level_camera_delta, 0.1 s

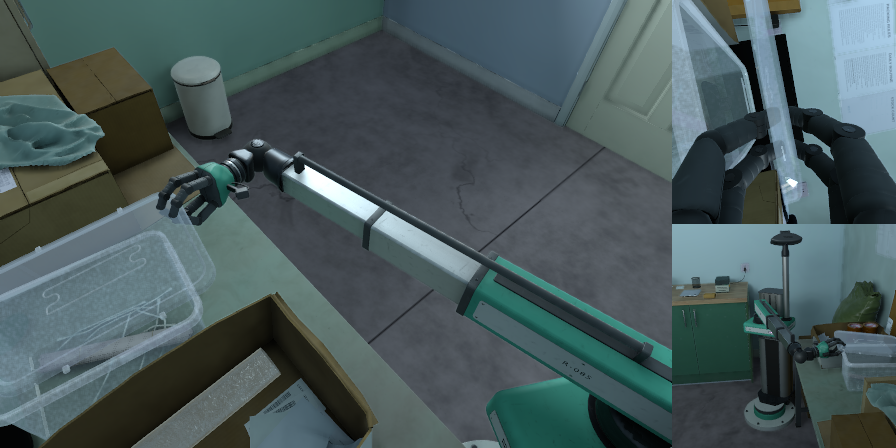R -325 655 570, -60 -11 -79, -5 -98 17, 0, tips 19 -9 144, 18 6 145, -18 9 145, -18 -5 144. Camera 931, 0 77 64, 100 0 0

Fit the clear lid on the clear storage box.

R495500498500498499500t501506499i500472480m500465473r499522489
